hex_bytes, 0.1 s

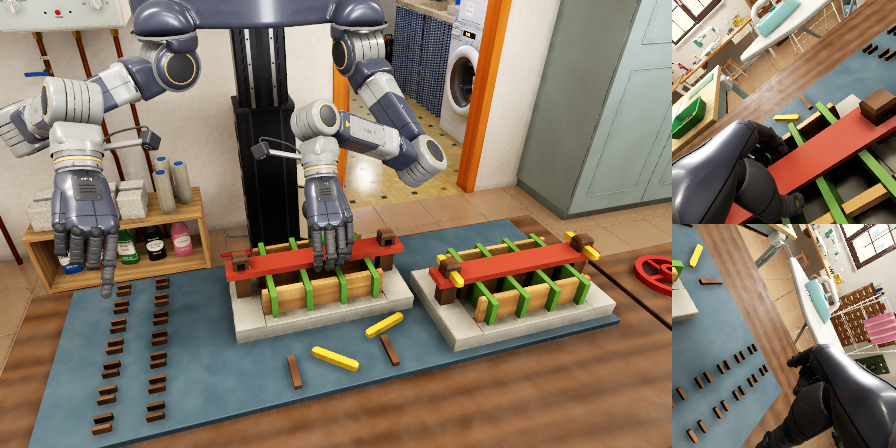R -344 411 504, -24 95 -17, 59 0 -81, 71, tips 15 -12 123, 16 105 124, 6 43 78, -10 40 66, -21 39 59. L -31 491 647, -5 100 -1, -25 0 97, 52, tips 15 -14 124, 21 -80 126, 4 -80 125, -13 -80 122, -28 -83 109. Base. Camera 596, 0 55 83, 100 -1 0

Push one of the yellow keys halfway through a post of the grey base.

8007F57F180080080046C7FE8258068057DE80C80080080080080080080080080080080080080080080075F800800800800800800800800800800800800800800800800800800
